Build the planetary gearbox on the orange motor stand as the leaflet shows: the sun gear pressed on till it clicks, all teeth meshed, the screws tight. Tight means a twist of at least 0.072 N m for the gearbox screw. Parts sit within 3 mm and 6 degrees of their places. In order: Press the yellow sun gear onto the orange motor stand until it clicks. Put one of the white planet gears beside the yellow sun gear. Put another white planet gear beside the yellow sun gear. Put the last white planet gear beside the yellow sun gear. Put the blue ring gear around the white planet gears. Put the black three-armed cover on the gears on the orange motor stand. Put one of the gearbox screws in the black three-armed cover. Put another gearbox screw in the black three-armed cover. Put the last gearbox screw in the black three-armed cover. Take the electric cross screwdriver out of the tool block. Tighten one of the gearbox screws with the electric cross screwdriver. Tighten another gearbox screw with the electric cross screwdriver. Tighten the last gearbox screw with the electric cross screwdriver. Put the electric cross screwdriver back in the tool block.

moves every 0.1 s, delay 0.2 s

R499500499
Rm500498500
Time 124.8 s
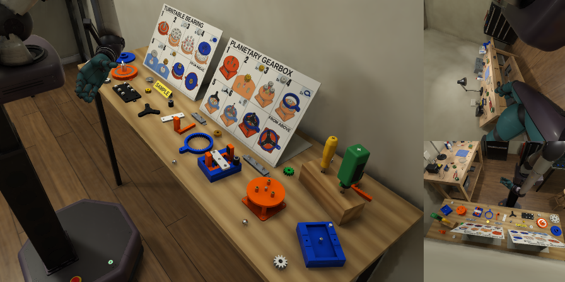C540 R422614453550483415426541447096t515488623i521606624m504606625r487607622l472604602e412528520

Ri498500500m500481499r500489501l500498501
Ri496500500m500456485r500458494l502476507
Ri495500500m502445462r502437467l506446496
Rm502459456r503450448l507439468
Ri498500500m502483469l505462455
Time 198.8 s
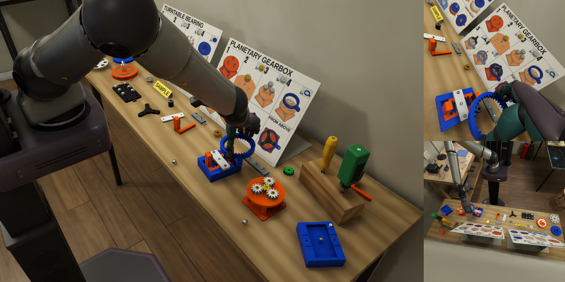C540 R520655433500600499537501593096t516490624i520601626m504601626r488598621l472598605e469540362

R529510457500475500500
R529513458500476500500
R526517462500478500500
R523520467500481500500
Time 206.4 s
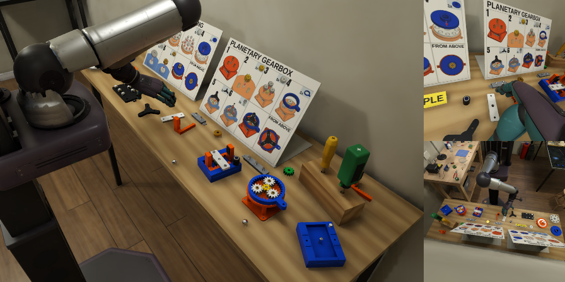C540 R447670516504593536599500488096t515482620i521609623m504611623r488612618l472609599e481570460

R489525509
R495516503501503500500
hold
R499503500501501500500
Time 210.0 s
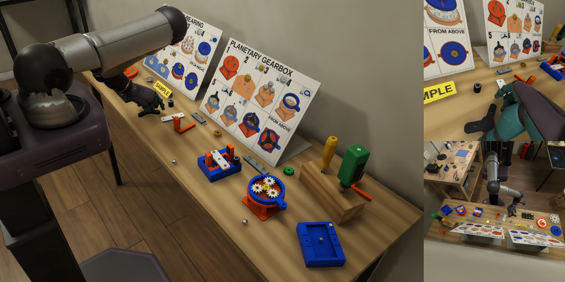C540 R441683522510592538597500475057t515497625i515594626m506544574r490540565l479539559e471585473

R500509498t500504500i500495500m500500499r499500500l501500500
Rt500507501i500493500m500500497r500500498l500500498
Rt500510501i500491501r500500497l501500497
Rt500497499i500504499m500500502r500500501l500500501
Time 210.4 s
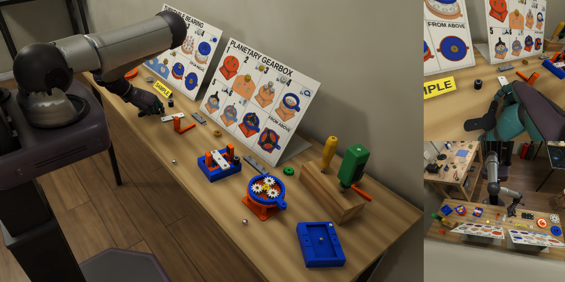C540 R441687522509592538597500476053t515499625i515591626m506544573r490540566l479539559e471588474

Rt499499499i500502499m500500502r500500501l500500501
Rt499504500i500497500m500500498r500501498l500500499
Rt499509500i500490500m500500497r500500497
Rt499510500i500491500m500500497r500500497l501501497
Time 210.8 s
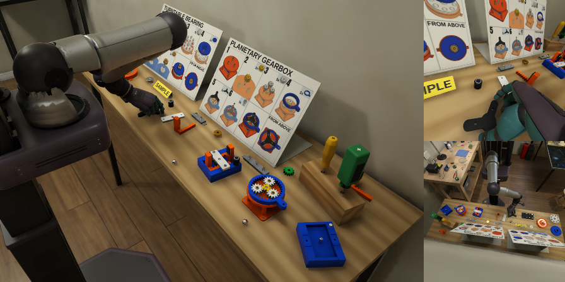C540 R441687522509592538597500476050t516501625i515589626m506544573r490540565l479539558e471589473

Ri500493500m500500497r500500497
R500500499t500509499i501492499m500500497l501501498
Rt500510499m500500497r500500497l500500498
Ri500491499m500500497l500500498
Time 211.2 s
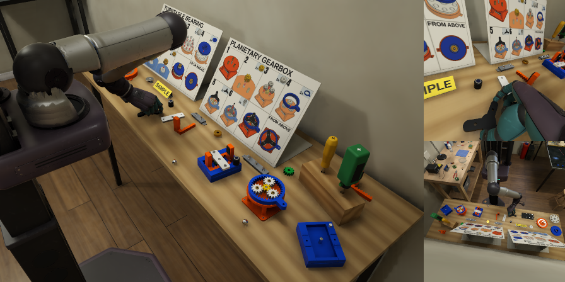C540 R441687522509592538597500476042t516506625i515583626m506544568r490540561l479540555e471589473

Rt500513499i500489499m500500497r500501497l500500498
Rm500500497l500501498
hold
Rm500501498r499501499
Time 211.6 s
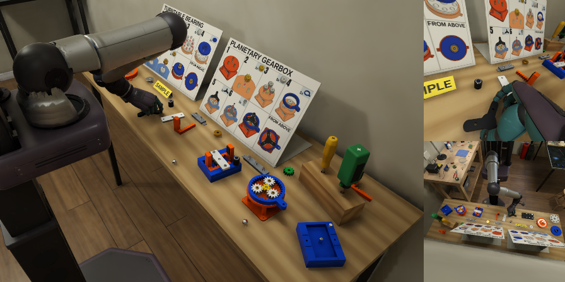C540 R441687522509592538597500476041t516507624i515582626m506544565r490541558l479540552e471589473

R500499499
R500493499
R500485498500501500500r500502499l500501499
R504471493
R510460487500503500500
R519455476500505500500
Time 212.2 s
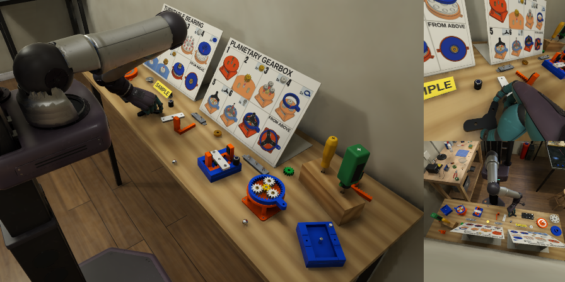C540 R441686522509592538597500476041t515508624i515582626m506545562r490542556l478542551e471588473

R526457468500506500500
R526466468500506500500e525473468
R522476473500505500500
R514486482
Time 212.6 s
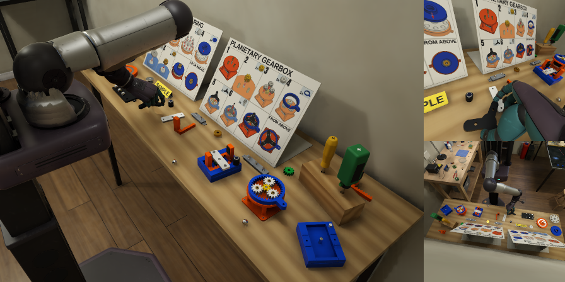C540 R446674516511592537596500472041t515508624i515582626m506545562r490543556l478542551e476578467

hold
hold
hold
hold
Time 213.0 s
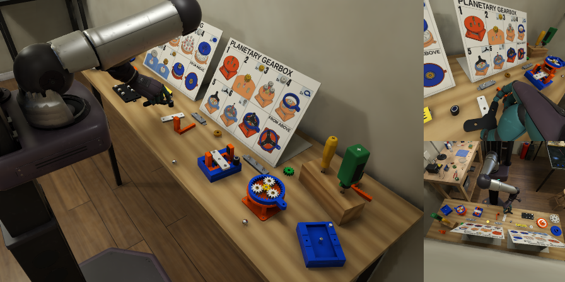C540 R452668510512592537595500468041t515508624i515582626m506545562r490543556l478542551e481573460

R505497492500501500500
R511493485500503500500
R522488472500505500500
R531484462500507500500
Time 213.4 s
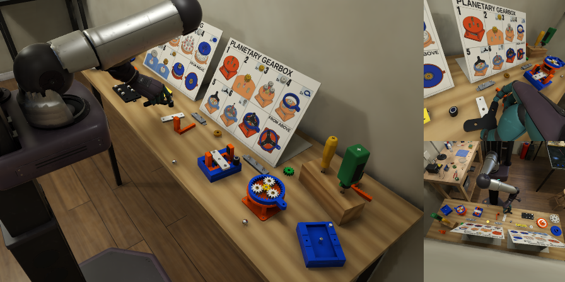C540 R453667509513592537594500467041t515508624i515582626m506545562r490543556l478542551e481573460

R539483452500508500500e522477450
R543483447500508500500e522476442
R545485445500509500500e520475438
R546486444500509499500e515474437
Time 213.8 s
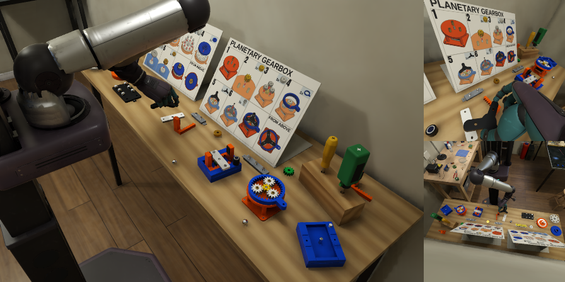C540 R462663497515592536592500460041t515508624i515582626m506545562r490543556l478542551e486567450

R546488444500509499500e511474435
R546490443500509499500e506474433
R546492443500510500500e502474432
R546493443500510500500e496475434
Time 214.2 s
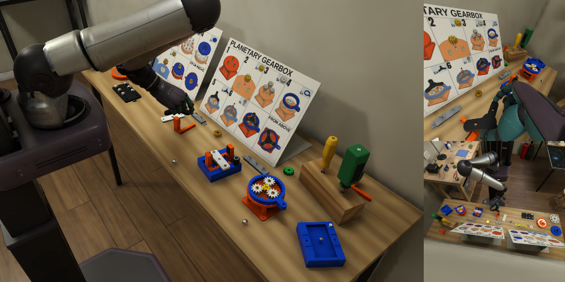C540 R477659480519592534588500452041t515508624i515582626m506545562r490543556l478542551e492559430

R546494443500510500500e492475434
R547495443500509500500e487477437
R547496443500509500500e484479440
R547498443500509500500e482481445
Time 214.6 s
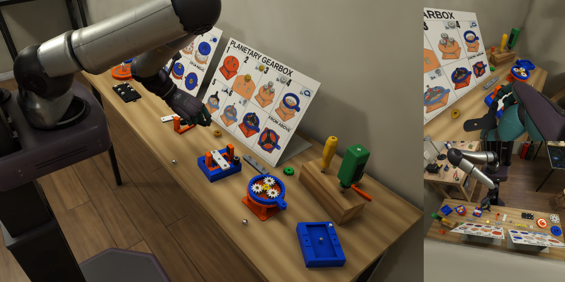C540 R492657462522592532582500443041t515508624i515582626m506545562r490543556l478542551e491551409

R546499443500509500500e480483450
R546500443500510500500e480486455
R546501444500510500500e481489459
R547503443499510499500e483493464
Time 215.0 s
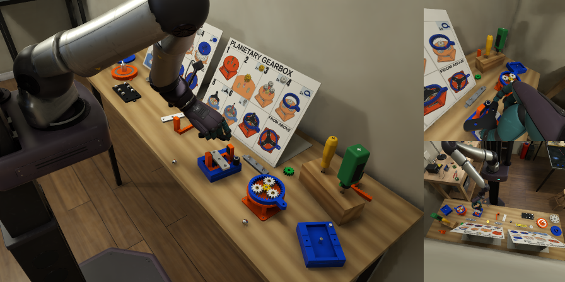C540 R507656444525592530576500435041t515508624i515582626m506545562r490543556l478542551e486545391

R546505444500509499500e484496468
R546507444500509499500e487500471
R545508444500509500500e489503474
R544511445500509500500e493508477
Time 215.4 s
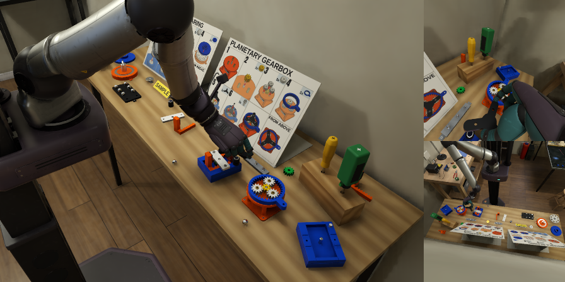C540 R522658427528592527569500428041t515508624i515582626m506545562r490543556l478542551e480542379

R540515451500507500500e497513481
R533518459500506500500e501517485
R524519471
R514518481
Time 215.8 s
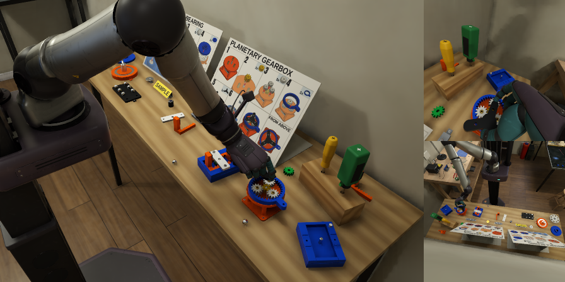C540 R535662410530592525562501422041t515508624i515582626m506545562r490543556l478542551e477544371

R507513490
hold
hold
hold
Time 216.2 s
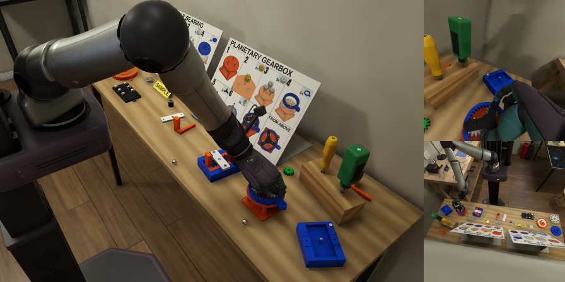C540 R541667404531592524560501420041t515508624i515582626m506545562r490543556l478542551e479549368

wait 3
R498499501
hold
R498499501
hold
hold
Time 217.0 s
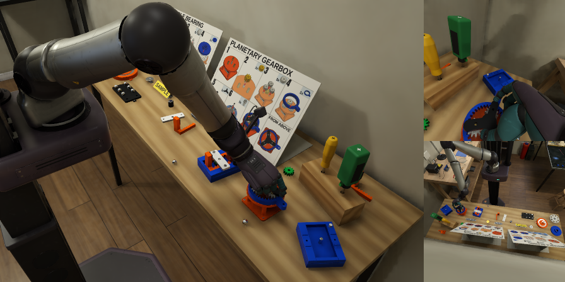C540 R541667404531592524560500420041t515508624i515582626m506545562r490543556l478542551e479550368

R498501500500500499500
R498504501500500498500
R498506500
R499507500
hold
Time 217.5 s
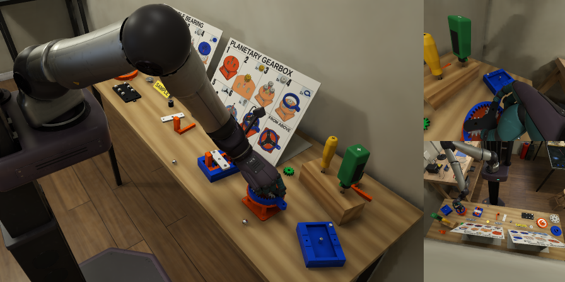C540 R540668404532592524560500420041t515508624i515582626m506545562r490543556l478542551e479550368

R499502500
hold
hold
Rt501509500i501491499
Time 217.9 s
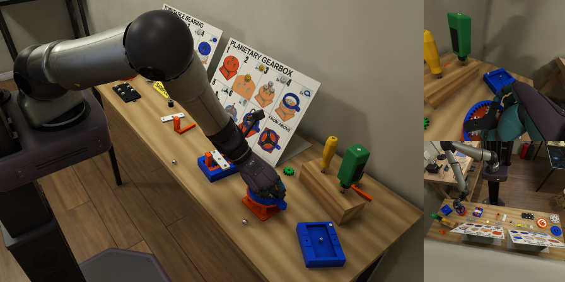C540 R541670404532592524560499420041t515508624i515582626m506545562r490543556l478542551e480552368

Rt500503500i500497500
Rt500499500i500501500
Rt500497500i500503500
Rt500495500i500505500
Rt500493500i500509500m500499505r500498504l500498503
Rt500496500i500507500m500499506r500499503l500499503
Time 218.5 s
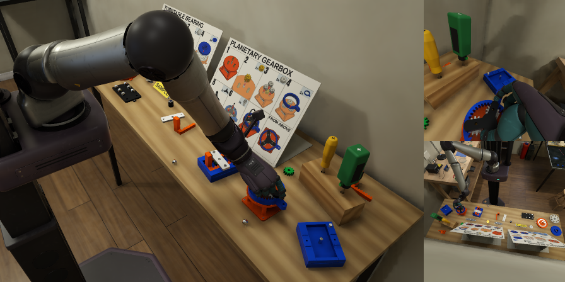C540 R541670404532592524560499420044t515506624i515584626m506545562r490543556l478542551e480552368

Rt500499500m500500506r500498507l501498506
Rm500500506r500499504l501499503
Rm500500506
Rr500500502l500500502
